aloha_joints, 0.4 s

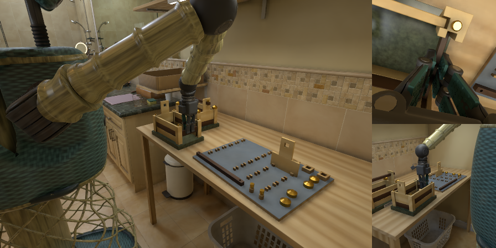R joints 121 17 56 117 -70 -58 65, 578 66 86, 0 0 -100, 36 -93 0, 7. Torso joints 574. Base. Camera 283 -859 491, 27 89 -36, 95 -30 -3
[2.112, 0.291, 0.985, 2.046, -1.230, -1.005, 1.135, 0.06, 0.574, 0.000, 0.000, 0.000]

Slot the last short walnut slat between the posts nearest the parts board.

[2.076, 0.271, 0.950, 2.044, -1.282, -0.963, 1.162, 0.00, 0.574, 0.000, 0.000, 0.000]
